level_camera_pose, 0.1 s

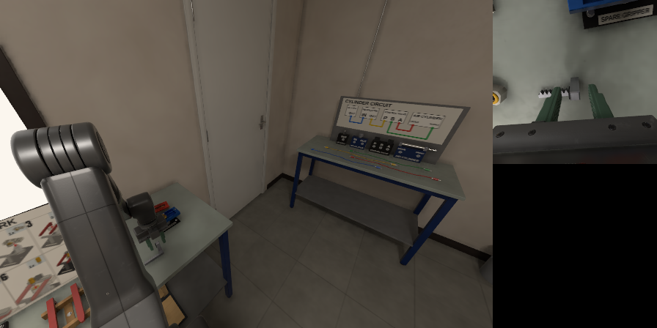R -382 659 472, 0 100 0, 71 0 70, 40. Base. Camera 713, 0 49 87, 100 0 0
R404665368500600500571500570040 B500500500

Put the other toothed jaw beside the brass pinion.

R404667368
